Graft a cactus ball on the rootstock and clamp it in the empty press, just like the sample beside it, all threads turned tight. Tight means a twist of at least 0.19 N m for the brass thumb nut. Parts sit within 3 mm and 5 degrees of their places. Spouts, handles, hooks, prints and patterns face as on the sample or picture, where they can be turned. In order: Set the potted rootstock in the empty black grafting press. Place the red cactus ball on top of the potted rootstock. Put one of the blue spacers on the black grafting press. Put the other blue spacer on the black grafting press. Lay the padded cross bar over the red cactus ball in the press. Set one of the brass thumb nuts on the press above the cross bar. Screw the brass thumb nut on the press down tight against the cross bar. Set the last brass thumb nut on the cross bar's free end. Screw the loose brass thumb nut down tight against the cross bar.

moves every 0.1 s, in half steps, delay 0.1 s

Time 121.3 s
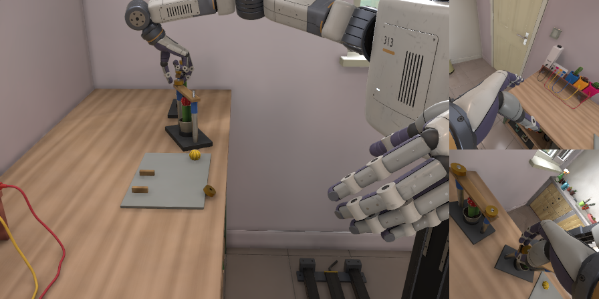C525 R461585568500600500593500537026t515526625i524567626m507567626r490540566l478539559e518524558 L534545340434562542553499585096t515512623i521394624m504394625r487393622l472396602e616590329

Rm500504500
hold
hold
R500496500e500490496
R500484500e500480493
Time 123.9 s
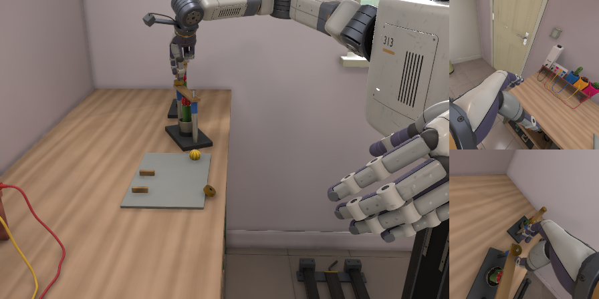C525 R464579564501600500464500593042t515519625i524575626m506576625r490540566l478539559e546530582 L534545340434562542553499585096t515512623i521394624m504394625r487393622l472396602e616590329

R501500502500388500500
R500500500498388501500
R501502502498388501500
R500502500498390501500
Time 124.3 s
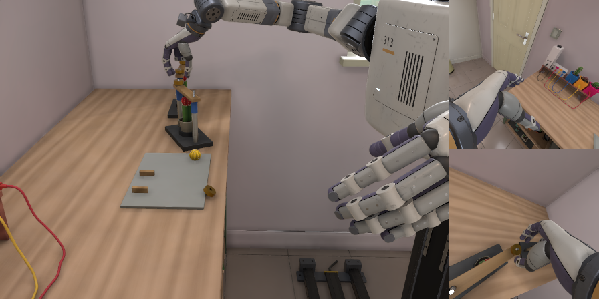C525 R464579564501600501410500543042t515519625i524575626m506576625r490540566l478539559e561542588 L534545340434562542553499585096t515512623i521394624m504394625r487393622l472396602e616590329

R500502500498394501500
R498500501497394499500
R499500503499394498500
R498500501500390500500
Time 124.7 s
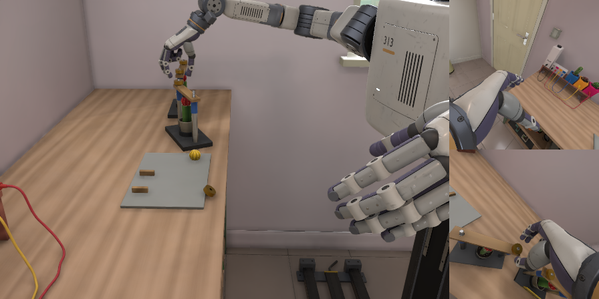C525 R464579564501600500404501472042t515519625i524575626m506576625r490540566l478539559e565545589 L534545340434562542553499585096t515512623i521394624m504394625r487393622l472396602e616590329

R500500500500390500500
R499500498498400501500
R499498498498416501500
R499500498498444501500
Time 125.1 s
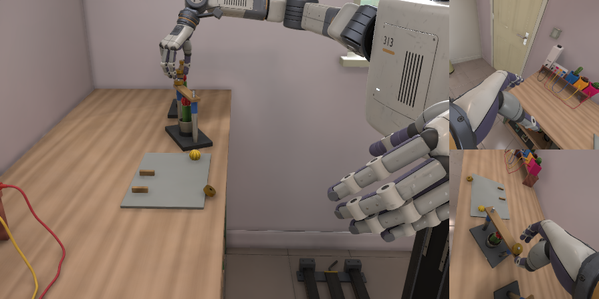C525 R464579565501600500445501416042t515519625i524575626m506576625r490540566l478539559e555537586 L534545340434562542553499585096t515512623i521394624m504394625r487393622l472396602e616590329

hold
hold
hold
hold
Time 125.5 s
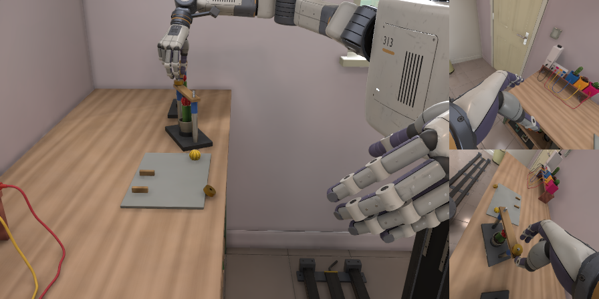C525 R464579564500600500467500405042t515519625i524575626m506576625r490540566l478539559e549534584 L534545340434562542553499585096t515512623i521394624m504394625r487393622l472396602e616590329

R499512498t500503500i500497500m500497500
R500524496t501506499i500498500m500499500r500500499
R501530497t500502500i500498500m500497500r499500500
R500528500r499500500
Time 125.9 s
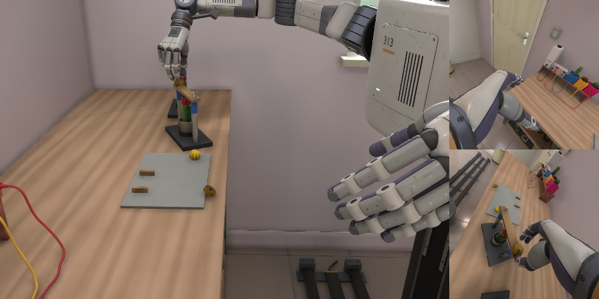C525 R464581564500600500467500406037t515521625i524573626m506574625r490540566l478539559e549535584 L534545340434562542553499585096t515512623i521394624m504394625r487393622l472396602e616590329

R500518500m500499500r500500501
R500508500
hold
hold
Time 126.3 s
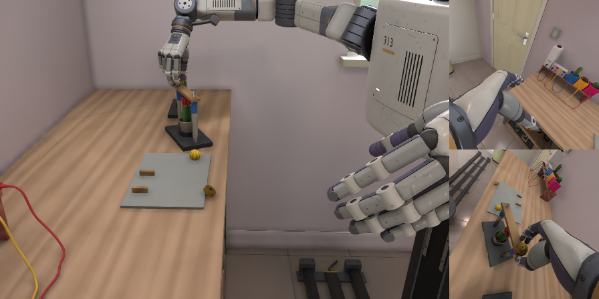C525 R464585564500600500467500406036t515521625i524573625m506573625r490540567l478539559e549535584 L534545340434562542553499585096t515512623i521394624m504394625r487393622l472396602e616590329

Rt500506500i500489500m500489500
hold
Rt500506500i500494500m500495500
R498500501500504500500t500501499i500498499
R499500503500514500500t501517495i499491497m499492496r500500498l501500499
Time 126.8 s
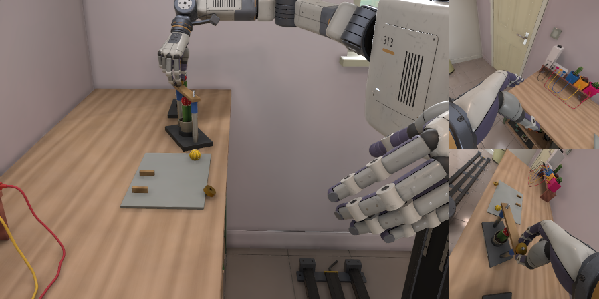C525 R464584564500600500467500406025t515525625i524565626m507566626r490540567l478539559e549535584 L534545340434562542553499585096t515512623i521394624m504394625r487393622l472396602e616590329

R499500503500526500500t503531488i497483494m499484493r500500497l501500497
R500500500501544502500t503531488m499484493r500500497
R500500500501560502500t504533487i497481493m499482492r500500497l501500497
R498500501500570500500t506536484i497480492m499480491r500500497
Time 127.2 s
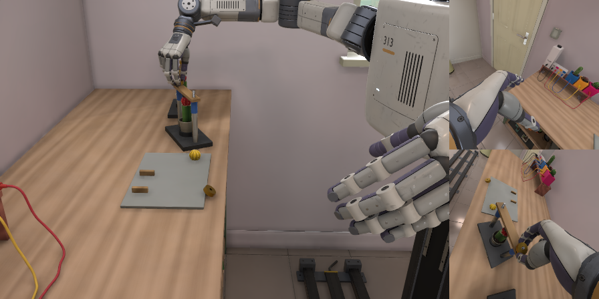C525 R464585564500600500452500412021t514528624i524563625m506565625r490540564l479539557e553537585 L534545340434562542553499585096t515512623i521394624m504394625r487393622l472396602e616590329

R498498501500568500500t509537483m499479490r500500497l500500498
R498498501500548500500t512534485i497485494m500481491r500500497l500500498
Rt515531487i497487495m500482492l500500498
Rt515528490i497489496m500483493r500501497l500501498
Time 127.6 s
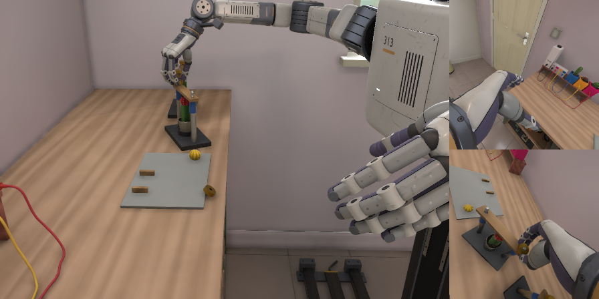C525 R464585564500600500421500439019t507529623i524560625m505565625r490540560l479540554e562542588 L534545340434562542553499585096t515512623i521394624m504394625r487393622l472396602e616590329

Rt514526491i497490497m499485494l500501498
Rt514524492i497491497m500486494
R499498498500512500500t515522493i498492497m500487495r500501499l500501499
R499500498500534500500t515520494m499488495
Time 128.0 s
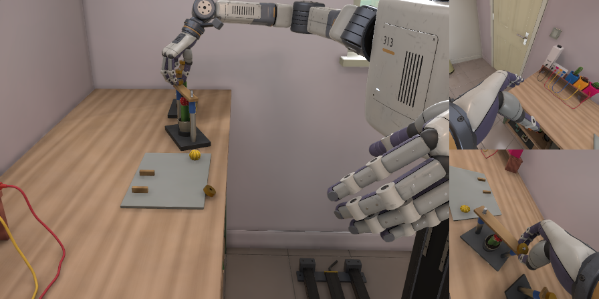C525 R464585564500600500420500440020t509528623i524561625m506565625r490541557l479541552e562542588 L534545340434562542553499585096t515512623i521394624m504394625r487393622l472396602e616590329

R500500500500552500500r499501499l500501499
R500498500500560500500t514521493r499501499
R500498500500550500500t514524492i497489497m500486495
Rt514527491i497488496m500485494r500501499
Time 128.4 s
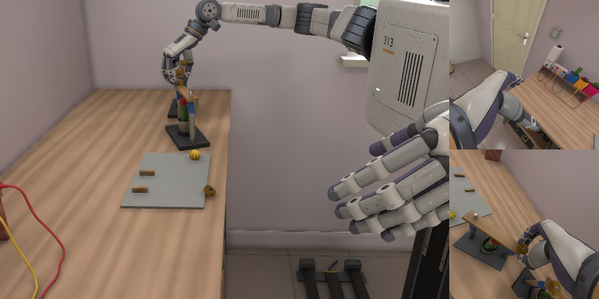C525 R464585564500600500407500464021t511528624i524562625m506565625r490542556l478542551e566543589 L534545340434562542553499585096t515512623i521394624m504394625r487393622l472396602e616590329

Rt515527490
Rt517527491
Rt517526491i498490496m499486494
hold
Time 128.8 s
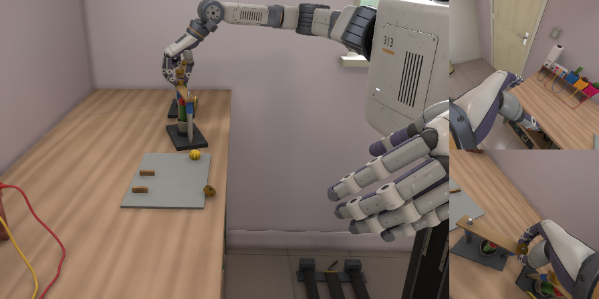C525 R464585564500600500403500475020t510528624i524561625m507565625r490543556l478542551e567544589 L534545340434562542553499585096t515512623i521394624m504394625r487393622l472396602e616590329

Rt517525491m499487494
Rt516525492
hold
Rt516525491
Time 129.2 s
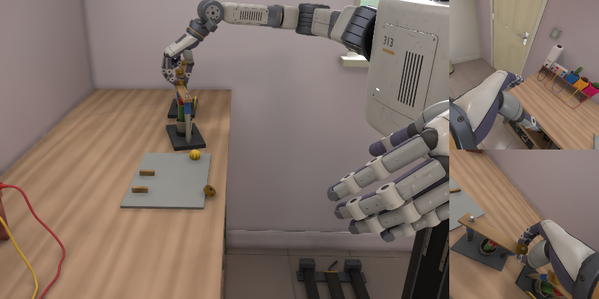C525 R464585564500600500403500475021t512527624i524561625m507565625r490543556l478542551e566544589 L534545340434562542553499585096t515512623i521394624m504394625r487393622l472396602e616590329

hold
hold
Rt515527491i497489496
hold
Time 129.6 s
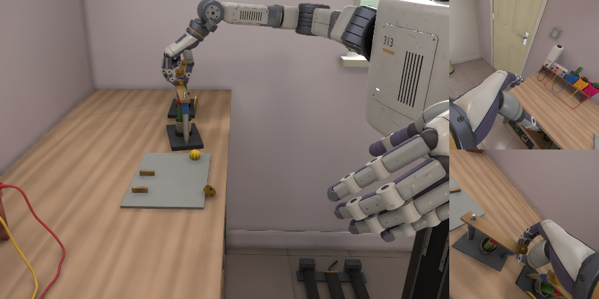C525 R464585564500600500403500475021t513527624i525561625m507564625r490543556l478542551e566544589 L534545340434562542553499585096t515512623i521394624m504394625r487393622l472396602e616590329

hold
hold
hold
hold
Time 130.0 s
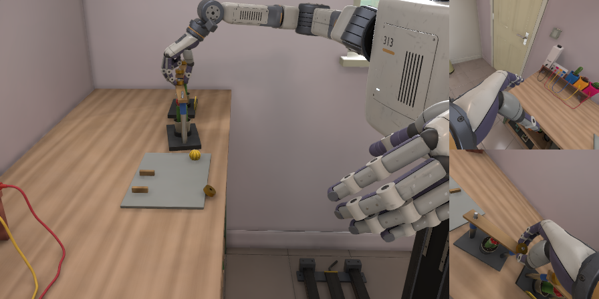C525 R464585564500600500403500475021t514527624i524562625m506564625r490543556l478542551e566544589 L534545340434562542553499585096t515512623i521394624m504394625r487393622l472396602e616590329

hold
hold
hold
hold
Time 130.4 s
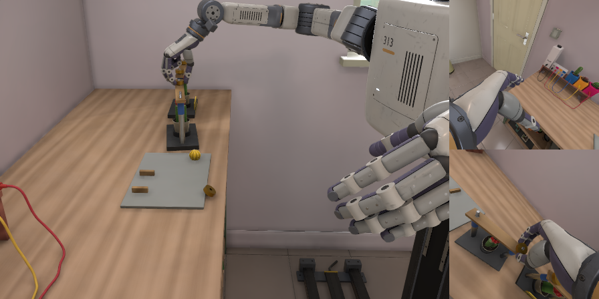C525 R464585564500600500403500475021t515527624i524562625m506564625r490543556l478542551e566544589 L534545340434562542553499585096t515512623i521394624m504394625r487393622l472396602e616590329

hold
hold
hold
hold
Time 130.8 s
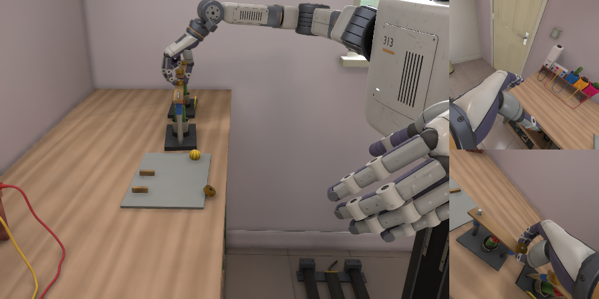C525 R464585564500600500403500475021t516527624i524563625m506564625r490543556l478542551e566544589 L534545340434562542553499585096t515512623i521394624m504394625r487393622l472396602e616590329

Rt511526490i497486495m499488495
hold
hold
Rt510527490
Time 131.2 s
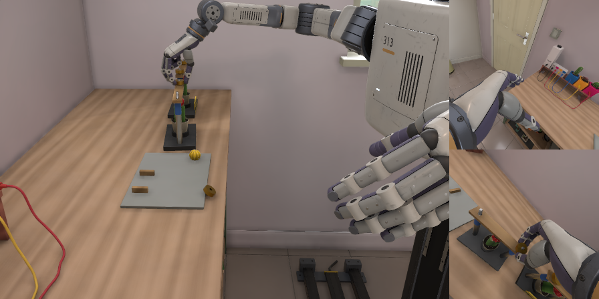C525 R464585564500600500403500475021t517527624i524563625m506564625r490543556l478542551e566544589 L534545340434562542553499585096t515512623i521394624m504394625r487393622l472396602e616590329

Rm500488495
Rt509527490
hold
hold
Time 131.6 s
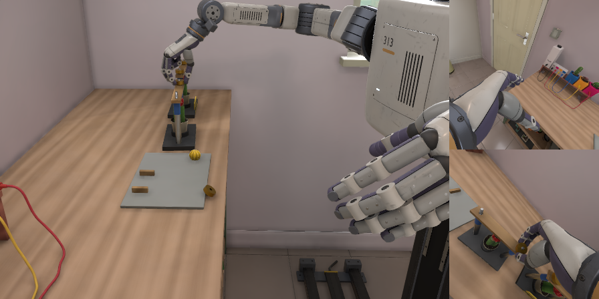C525 R464585564500600500403500475021t517527624i524563625m506564625r490543556l478542551e566544589 L534545340434562542553499585096t515512623i521394624m504394625r487393622l472396602e616590329

R499500498500496500500
R499500498500488500500
R500500500500480500500
R500500500500474500500
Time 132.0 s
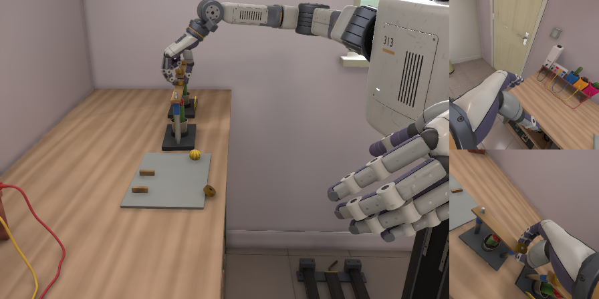C525 R464585564500600500404500472021t517527624i524563625m506564625r490543556l478542551e566543589 L534545340434562542553499585096t515512623i521394624m504394625r487393622l472396602e616590329

R500500500500472500500t506527490
R501498497500470500500
R501498497500472500500t502526490m500490496
R499498498500472500500
